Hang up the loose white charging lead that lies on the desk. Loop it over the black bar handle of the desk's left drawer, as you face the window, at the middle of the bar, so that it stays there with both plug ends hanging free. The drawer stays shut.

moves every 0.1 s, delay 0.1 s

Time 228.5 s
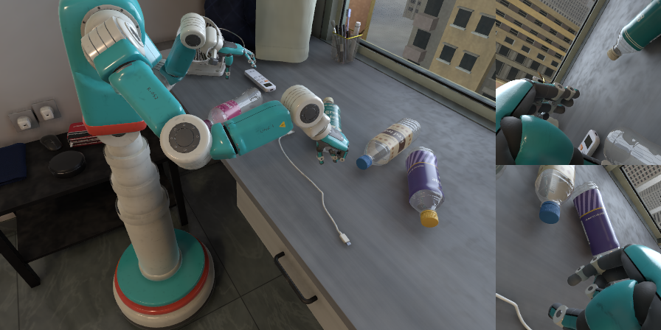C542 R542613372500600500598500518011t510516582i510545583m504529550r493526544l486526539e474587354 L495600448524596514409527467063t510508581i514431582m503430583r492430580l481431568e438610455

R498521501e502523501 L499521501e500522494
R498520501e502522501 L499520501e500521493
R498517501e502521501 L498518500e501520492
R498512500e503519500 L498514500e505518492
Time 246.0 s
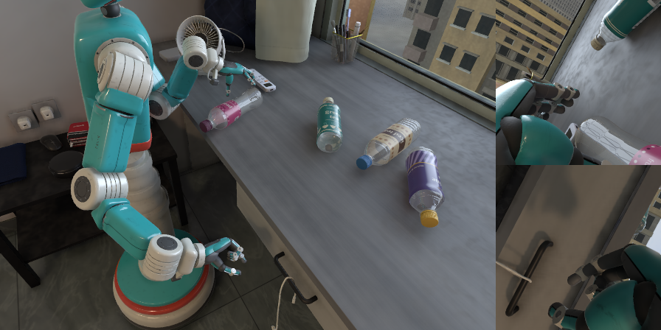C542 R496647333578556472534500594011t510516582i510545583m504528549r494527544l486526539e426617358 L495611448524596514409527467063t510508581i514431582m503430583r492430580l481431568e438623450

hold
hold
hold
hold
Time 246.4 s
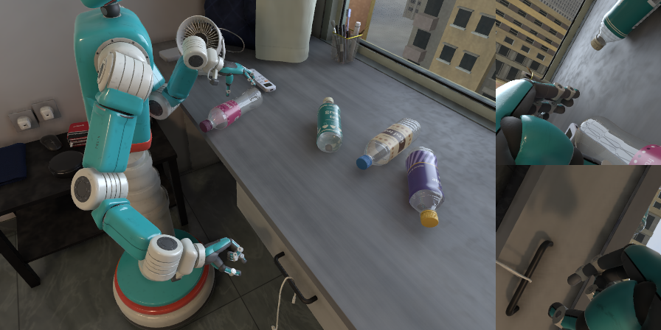C542 R496647333578556472534500594011t510516582i510545583m504528549r494527544l486526539e426617358 L495611448524596514409527467063t510508581i514431582m503430583r492430580l481431568e438623450

hold
hold
hold
hold
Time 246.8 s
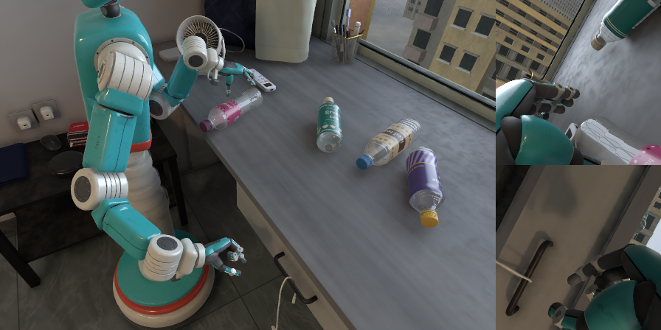C542 R496647333578556472534500594011t510516582i510545583m504528549r494527544l486526539e426617358 L495611448524596514409527467063t510508581i514431582m503430583r492430580l481431568e438623450

done
